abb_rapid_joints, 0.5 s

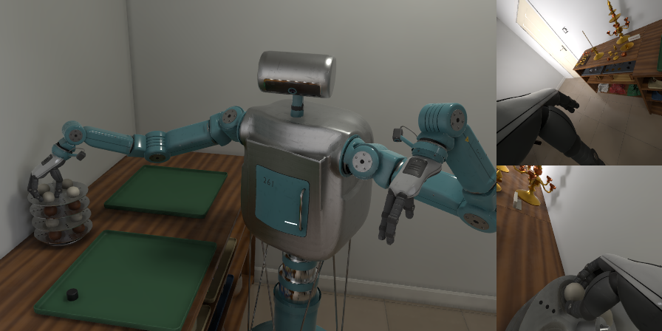R joints 53 55 -6 63 45 -75 0, 561 -620 180, 0 0 -100, 94 -34 0, 32, tips 15 24 124, 21 71 125, 4 71 125. L joints 23 82 38 119 91 -107 25, 358 440 402, 0 0 -100, -100 0 0, 96, tips 15 12 123, 21 -106 124, 4 -106 125. Torso joints 279. Base. Camera 1150 709 841, -71 -59 -38, -65 76 2
T_ROB_R: MoveAbsJ [52.5,55.0,-5.8,62.7,45.3,-74.9,-0.3], vmax, fine, tool0;
T_ROB_R: g_MoveTo 31.6;
T_ROB_R: Set_thumb [15.0,24.1,124.1];
T_ROB_R: Set_index [21.5,70.8,125.3];
T_ROB_R: Set_middle [3.9,70.8,124.7];
T_ROB_L: MoveAbsJ [23.4,81.6,38.0,119.1,90.8,-107.4,25.0], vmax, fine, tool0;
T_ROB_L: g_MoveTo 96.0;
T_ROB_L: Set_thumb [15.1,12.0,123.1];
T_ROB_L: Set_index [21.2,-105.6,124.2];
T_ROB_L: Set_middle [4.1,-106.2,125.3];
Set_torso [279.0];
Set_base [0.0,0.0,0.0];

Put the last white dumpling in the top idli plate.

T_ROB_R: MoveAbsJ [54.2,55.3,-6.2,63.1,45.3,-76.7,-0.3], vmax, fine, tool0;
T_ROB_R: g_MoveTo 43.0;
T_ROB_R: Set_thumb [14.8,17.2,124.2];
T_ROB_R: Set_index [21.5,77.7,125.4];
T_ROB_R: Set_middle [3.8,77.5,124.7];
Set_base [-0.2,-0.1,0.0];
